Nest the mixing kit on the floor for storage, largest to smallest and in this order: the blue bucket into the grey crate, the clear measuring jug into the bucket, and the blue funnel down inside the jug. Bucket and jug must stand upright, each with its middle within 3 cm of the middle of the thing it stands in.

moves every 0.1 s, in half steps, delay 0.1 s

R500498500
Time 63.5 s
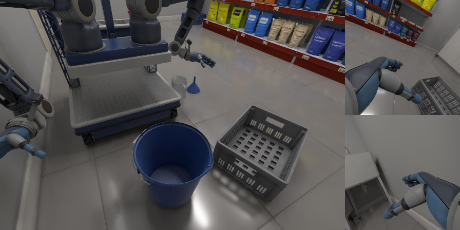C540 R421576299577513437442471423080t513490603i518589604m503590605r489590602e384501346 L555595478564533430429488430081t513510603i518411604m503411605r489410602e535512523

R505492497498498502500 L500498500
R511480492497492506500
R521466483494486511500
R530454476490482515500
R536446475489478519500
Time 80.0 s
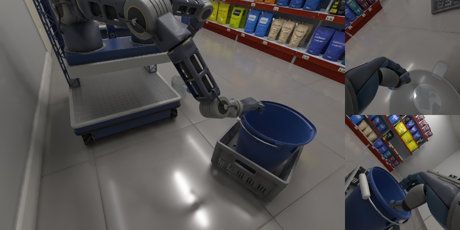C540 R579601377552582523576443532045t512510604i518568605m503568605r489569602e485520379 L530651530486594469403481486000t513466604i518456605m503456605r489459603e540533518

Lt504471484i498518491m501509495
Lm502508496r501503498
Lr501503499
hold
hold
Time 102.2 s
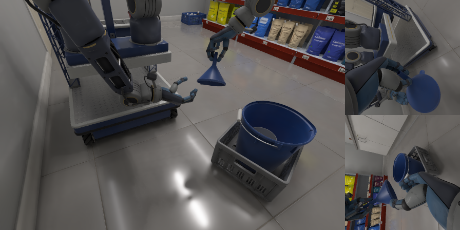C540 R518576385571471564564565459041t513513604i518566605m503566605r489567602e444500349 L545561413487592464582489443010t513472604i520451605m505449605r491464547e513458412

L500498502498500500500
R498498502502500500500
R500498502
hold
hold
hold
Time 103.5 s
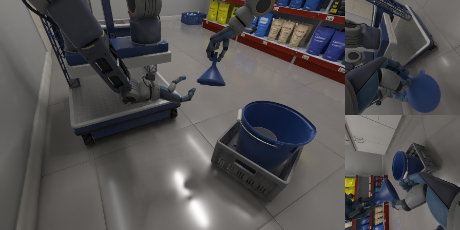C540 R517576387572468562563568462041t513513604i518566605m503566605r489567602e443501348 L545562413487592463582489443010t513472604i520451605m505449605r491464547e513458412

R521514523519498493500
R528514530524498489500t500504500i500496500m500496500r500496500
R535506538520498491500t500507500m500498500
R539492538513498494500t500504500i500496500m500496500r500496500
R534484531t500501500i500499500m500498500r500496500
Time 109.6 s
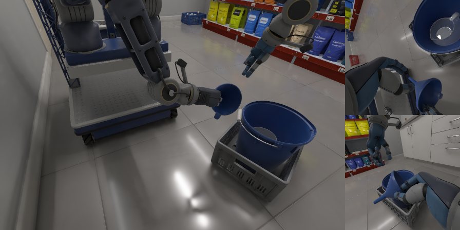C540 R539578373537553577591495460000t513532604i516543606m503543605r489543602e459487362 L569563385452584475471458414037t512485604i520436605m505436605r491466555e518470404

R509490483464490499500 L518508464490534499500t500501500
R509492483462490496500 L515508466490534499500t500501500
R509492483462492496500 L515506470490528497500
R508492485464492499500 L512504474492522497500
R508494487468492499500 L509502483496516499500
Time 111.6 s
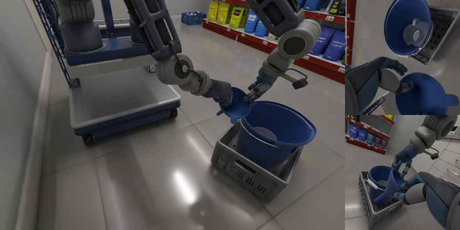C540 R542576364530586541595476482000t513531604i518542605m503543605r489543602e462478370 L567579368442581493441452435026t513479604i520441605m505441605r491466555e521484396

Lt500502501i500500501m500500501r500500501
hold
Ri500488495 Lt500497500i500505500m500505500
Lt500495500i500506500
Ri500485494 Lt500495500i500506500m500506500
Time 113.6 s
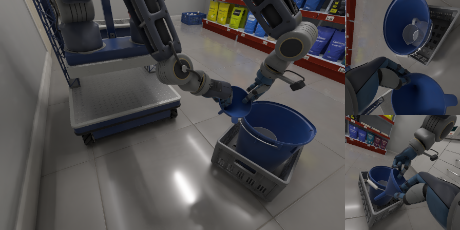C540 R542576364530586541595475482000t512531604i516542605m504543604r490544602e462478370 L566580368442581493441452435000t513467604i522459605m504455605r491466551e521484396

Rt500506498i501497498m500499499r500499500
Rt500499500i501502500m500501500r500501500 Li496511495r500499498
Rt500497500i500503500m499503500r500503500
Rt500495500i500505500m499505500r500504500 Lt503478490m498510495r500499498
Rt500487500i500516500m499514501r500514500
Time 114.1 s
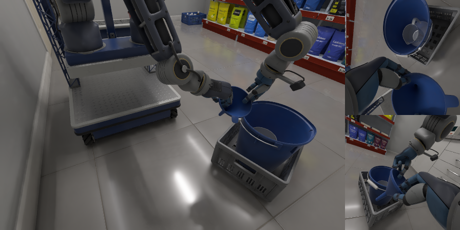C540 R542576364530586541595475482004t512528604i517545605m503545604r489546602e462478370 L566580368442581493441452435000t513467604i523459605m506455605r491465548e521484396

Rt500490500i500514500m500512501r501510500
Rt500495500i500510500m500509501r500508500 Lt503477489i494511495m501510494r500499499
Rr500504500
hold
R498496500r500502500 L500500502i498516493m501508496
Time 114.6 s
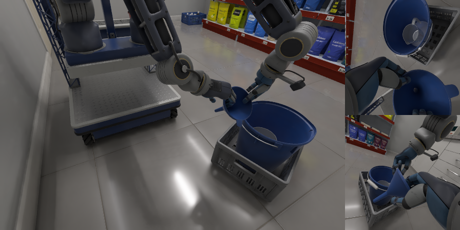C540 R542576364530586541595476482028t512519604i518560605m503559605r490559602e462478370 L566580368442581493441452435000t513466604i516456606m503457604r491464547e521484396

R495484493 L505510509
R488470486 L514520514498500498500t501479490i498516492
R473458478 L535518520493504493500
R456454471t500495500i500505500m501506500r500506500 L557508525486508488500i495513493
R442466469t500483500i500517500m501518500r500513501 L577492526480510483500
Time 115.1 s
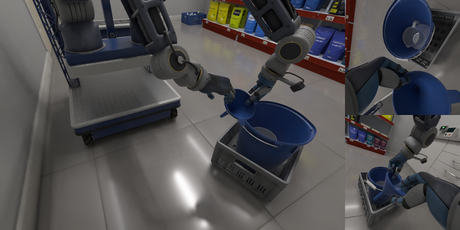C540 R538570360530586541595475482028t512519604i518560605m503559605r490560602e459474371 L572583371444583491438452438000t514467604i521458605m504456604r491464547e523485397

R435484474t501473499i500524500m500527500r500526501 L587482527479512479500e534484544
R446494482t501477499i500522499m500523500r500519500 L591478528477514476500e535484548
R463498488t500486498i500513498r500513498 L591478530477514476500e534488546
R481498495t500495499r500507499 L590480532477512476500
L592478534479512477500
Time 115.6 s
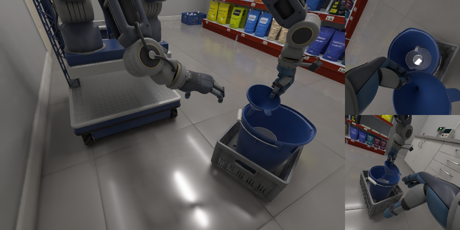C540 R525566355530586541595475482080t513490604i518589604m503589606r489587602e451468369 L596580378459589480422455456000t514467604i520458605m504456604r491464547e532482408

Rr500502500 L590478536480512475500
R500498500 L585480537482512475500t500478489i496514493
L576482536483510477500t500476488i495516493m500510495
L564486530487510482500t501475487i495516492m500510494
L547488523490506486500m501511494
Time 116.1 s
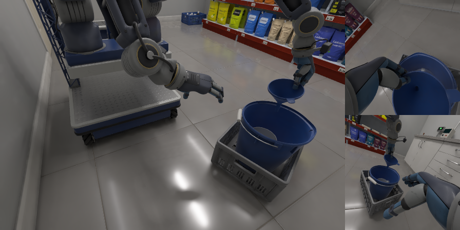C540 R525566355530586541595476482080t513489603i518589604m503589606r489590602e451468369 L620575387476591467410466472000t513466604i520458606m502457605r491464547e541482421

L530492517493504491500m503511493
L515494508497502493500t501474487
Lm499510494
hold
Lm501511493
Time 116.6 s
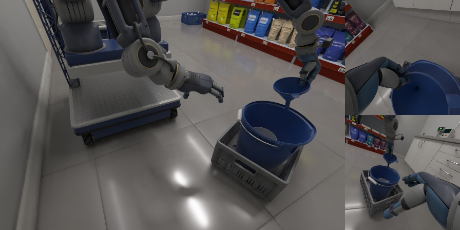C540 R525566355530586541595476482080t513489603i518589604m503589606r489590602e451468369 L626574390481592465407471476000t512467604i521459605m502456605r491464547e544483426

Lm503512492
hold
Lm500511493
L498496498
hold
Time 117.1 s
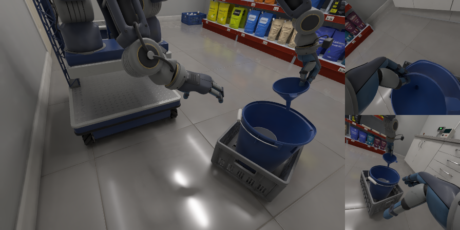C540 R525566355530586541595476482080t513489603i518589604m503589606r489590602e451468369 L626574390481592465407471476000t512467604i521459605m505455605r491464547e544483426

Lt502473486i494515492m499512494
hold
Lt504474486m500513493
L498500502500498502500m503515491
L498506502501494506500m502514492
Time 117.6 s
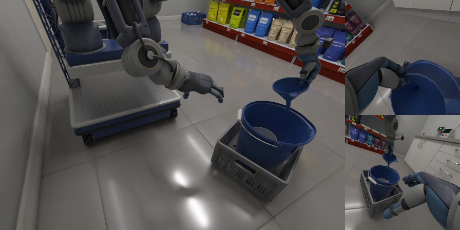C540 R525566355530586541595476482080t513489603i518589604m503589606r489590602e451468369 L626574389481591465407471476000t511466604i520459605m504455605r491464547e544483426

L500512500502488512500m499512493
L500518500504482517500
L502536500505480519500
L502562500505480519500
L500584502504484515500
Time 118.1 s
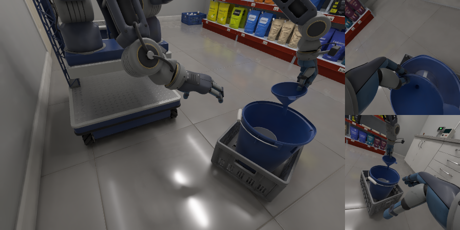C540 R525566355530586541595476482080t513489603i518589604m503589606r489590602e451468369 L626581389473590464417460462000t511466603i520460605m507454605r491464547e546490423

L498598500
L500606500t506474486
L500610500
L500608500
L500606500
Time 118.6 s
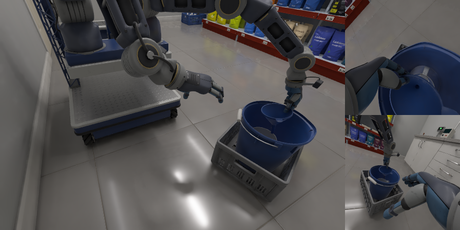C540 R525566355530586541595476482080t513489603i518589604m503589606r489590602e451468369 L626609389471589464421456457000t511466603i520460605m508454605r491464547e551513421

L500598502
L498582502
L498564500t508474486m496514492
L500548500
L502536500
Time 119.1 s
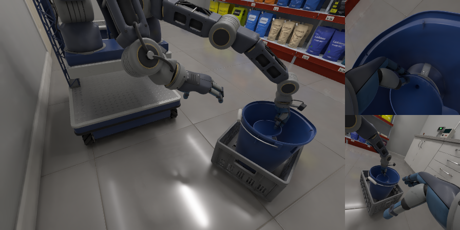C540 R525566355530586541595476482080t513489603i518589604m503589606r489590602e451468369 L626632389471589464421457457000t511466603i520460605m508454605r491464547e551539423

L502526500e480584527
L498516502e482564524
L498504502e488528510
Lt504486494i497507496m497508496e494506501
Lt500501500i500501500m500501500
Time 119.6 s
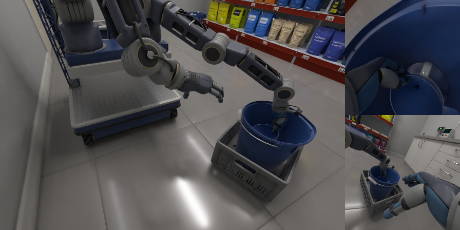C540 R525566355530586541595476482080t513489603i518589604m503589606r489590602e451468369 L626638389471589464421457457000t511466603i520460605m508454605r491464547e547556428

Lt500502500i500498500m501498500
Lt500503500i501496500m501496500
Lt501509500i501488499m501490499r500501502
Lt501514500i501481500m500488500r500501504
Lt501509500m499492500r500501504
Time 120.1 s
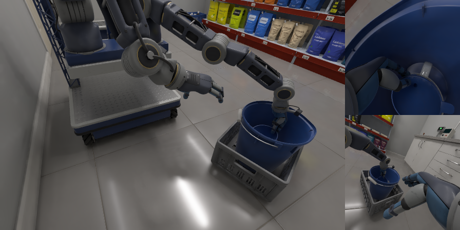C540 R525566355530586541595476482080t513489603i518589604m503589606r489590602e451468369 L626638389471589464421457457012t512474604i520453606m509447605r491464548e547557428

Li499492499m498497500r500501505
Lt501500500i499498500m497499500r500501504
Lr500501504
hold
hold
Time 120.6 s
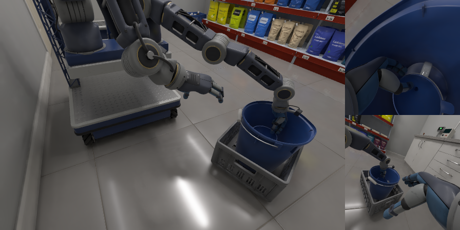C540 R525566355530586541595476482080t513489603i518589604m503589606r489590602e451468369 L626638389471589464421457457027t513480604i520441605m505441605r491466555e547557428

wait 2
L498498500e500496500
Le500494500
hold
L502488502e508466487
L503472505e514428472
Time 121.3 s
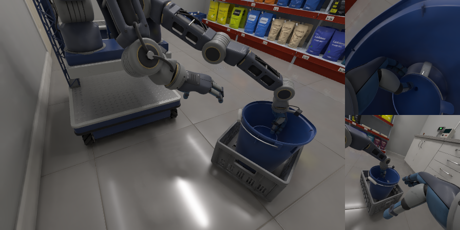C540 R525566355530586541595476482080t513489603i518589604m503589606r489590602e451468369 L626638389471589464420457457027t513480604i520441605m505441605r491466555e548556427

L503448505
L500428502
L496408499
L490396497
L489392494
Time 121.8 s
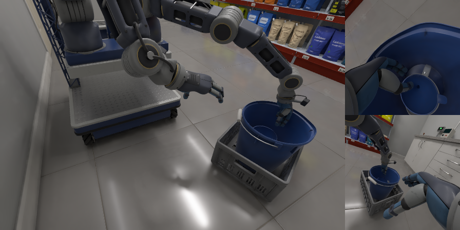C540 R525566355530586541595476482080t513489603i518589604m503589606r489590602e451468369 L626623389471589464420457458027t513480604i520441605m505441605r491466555e551529419

L485392490
L479398479500504500500t500503500i500497500m500497500
L470410459500508500500
L459428439500512500500t500507500i500493500m500493500
L449446425500516500500i500495500
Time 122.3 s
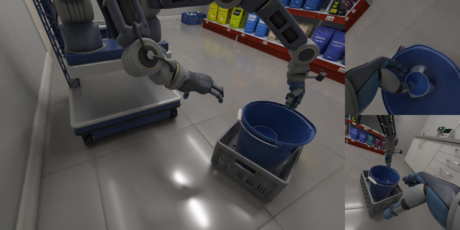C540 R525566355530586541595476482080t513489603i518589604m503589606r489590602e451468369 L621596384470589464419457460031t513482604i520439605m505439605r491466555e545502414

L444456419500518502500t500509500i500492500m500492500
L442462416500518502500
L440464416500516500500t500509500i500492500m500492500
L438464416500516500500i500494500m500494500
L437464420500518500500t500509500i500491500m500491500
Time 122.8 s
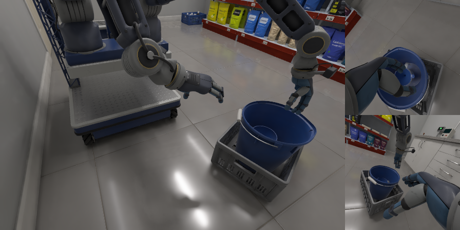C540 R525566355530586541595476482080t513489603i518589604m503589606r489590602e451468369 L606584363465589469414457473052t512493604i520428605m505429605r491466555e535492405

L437462420500518500500i500494500
L435464421500518500500t500508500i500492500m500492500
L435464421500518500500t500506500m500494500
L436466428500516500500t500507500i500496500m500493500
L441470436500514500500i500496499
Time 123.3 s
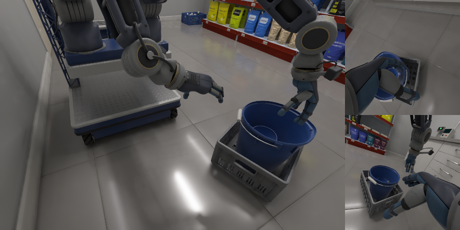C540 R525566355530586541595476482080t513489603i518589604m503589606r489590602e451468369 L588575341460589476411457487076t512505604i520416605m505417605r491466555e524488396

L453474450500512500500t500504499i500496499m500496500
L467480465500510500500
L481488481
L491494493m500499500
hold
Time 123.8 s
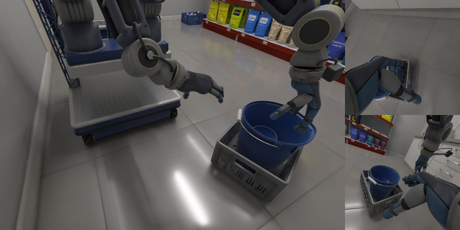C540 R525566355530586541595476482080t513489603i518589604m503589606r489590602e451468369 L577569329458589480410457496081t512510603i520411604m505411605r491466555e518486392

hold
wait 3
L502498502
hold
hold
hold
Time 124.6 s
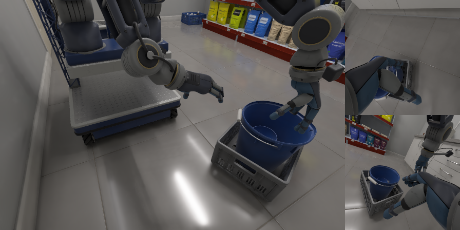C540 R525566355530586541595476482080t513489603i518589604m503589606r489590602e451468369 L577569329458589480410457496081t512511603i520411604m505410605r491466555e518486392

hold
hold
hold
hold
hold
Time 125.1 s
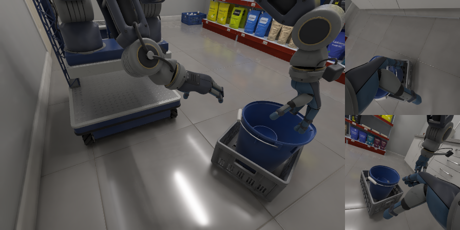C540 R525566355530586541595476482080t513489603i518589604m503589606r489590602e451468369 L577569329458589480410457496081t512511603i520411604m505410605r491466555e518486392

hold
hold
hold
hold
hold
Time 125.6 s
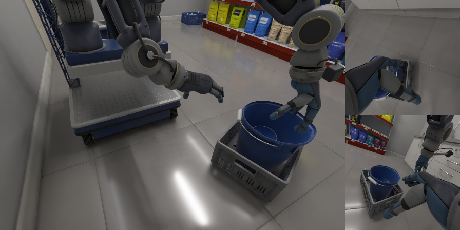C540 R525566355530586541595476482080t513489603i518589604m503589606r489590602e451468369 L577569329458589480410457496081t512511603i520411604m505410605r491466555e518486392

done
